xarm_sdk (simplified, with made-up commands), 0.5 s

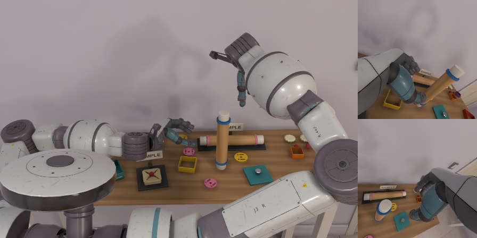R 636 -484 362, 1 0 -100, 82 -57 1, 59, tips 21 18 153, 34 98 155, 9 98 154. L 633 -279 186, 17 -88 -45, -98 -18 -1, 69, tips 21 -13 153, 34 -103 155, 9 -103 155. Camera -388 -297 1015, 81 5 -59, 3 -100 -3
right.set_servo_cartesian([635.6, -484.3, 362.3, 179.7, -0.5, 55.3])
right.set_gripper_position(424)
right.move_thumb(21.4, 18.1, 153.2)
right.move_index(33.9, 97.6, 154.7)
right.move_middle(9.2, 98.2, 154.1)
left.set_servo_cartesian([632.8, -279.1, 185.7, -178.4, -63.0, -81.1])
left.set_gripper_position(495)
left.move_thumb(21.3, -13.3, 153.2)
left.move_index(33.8, -102.9, 154.8)
left.move_middle(9.0, -102.9, 154.9)

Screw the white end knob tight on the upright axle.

right.set_servo_cartesian([634.8, -483.8, 363.4, 179.7, -0.5, 55.3])
right.set_gripper_position(425)
right.move_thumb(21.2, 17.2, 153.2)
right.move_index(33.5, 98.5, 154.7)
right.move_middle(9.2, 98.3, 154.1)
left.set_servo_cartesian([633.0, -279.2, 185.5, -178.4, -63.0, -81.1])
left.set_gripper_position(496)
left.move_thumb(21.4, -12.5, 153.9)
left.move_index(33.5, -102.6, 154.8)
left.move_middle(9.2, -102.4, 154.9)
